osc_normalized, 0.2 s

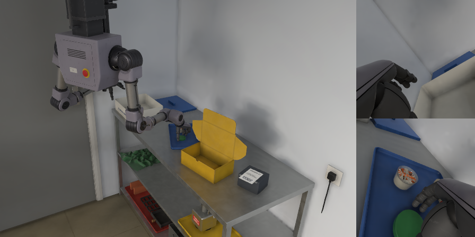R 465 -281 870, 2 0 -100, 100 4 2, 73, tips 15 3 125, 24 90 125, 5 91 125, -11 40 66, -27 38 60. L 519 301 1034, 49 -10 -87, -85 18 -50, 96, tips 15 12 123, 26 -105 124, 5 -106 125, -16 -106 122, -40 -102 103. Base. Camera -1144 -1204 1876, 78 46 -43, 52 -86 2

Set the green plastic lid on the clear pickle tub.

[-0.001, 0.002, -0.023, 0.000, 0.000, 0.000, -0.51, 0.000, 0.000, 0.000, 0.000, 0.000, 0.000, 0.000, 0.000, 0.000, 0.000, 0.000, 0.000, 0.000, 0.000, 0.000, 0.000, 0.000, 0.000, 0.000, 0.000, 0.000, -1.00, 0.000, 0.000, 0.000, 0.000, 0.000, 0.000, 0.000, 0.000, 0.000, 0.000, 0.000, 0.000, 0.000, 0.000, 0.000, 0.000, 0.000, 0.000]
